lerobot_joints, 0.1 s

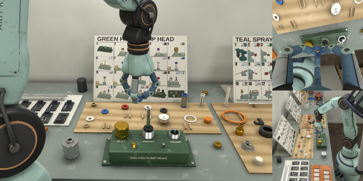R joints 41 3 123 7 47 84, 275 -234 165, 1 0 -100, -63 -77 -1, 23, tips 0 -22 133, 17 10 133, -15 8 133. Torso joints 280. Base. Camera -334 -246 501, 89 3 -45, 3 -100 0
{"j1.pos": 40.6, "j2.pos": 3.5, "j3.pos": 123.4, "j4.pos": 7.4, "j5.pos": 47.1, "j6.pos": 83.9, "grip.pos": 16, "thumb_x.pos": 0.0, "thumb_y.pos": -21.6, "thumb_z.pos": 132.7, "index_x.pos": 16.6, "index_y.pos": 9.6, "index_z.pos": 132.8, "middle_x.pos": -15.4, "middle_y.pos": 8.2, "middle_z.pos": 133.2, "t1.pos": 280.0, "forward.pos": 0.0, "left.pos": 0.0, "turn_left.pos": 0.0}

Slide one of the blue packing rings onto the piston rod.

{"j1.pos": 45.5, "j2.pos": 3.2, "j3.pos": 121.6, "j4.pos": 7.1, "j5.pos": 49.9, "j6.pos": 79.5, "grip.pos": 6, "thumb_x.pos": 0.0, "thumb_y.pos": -15.0, "thumb_z.pos": 128.5, "index_x.pos": 7.7, "index_y.pos": 4.5, "index_z.pos": 126.8, "middle_x.pos": -5.0, "middle_y.pos": 2.8, "middle_z.pos": 126.1, "t1.pos": 279.9, "forward.pos": 0.1, "left.pos": 0.1, "turn_left.pos": 0.0}
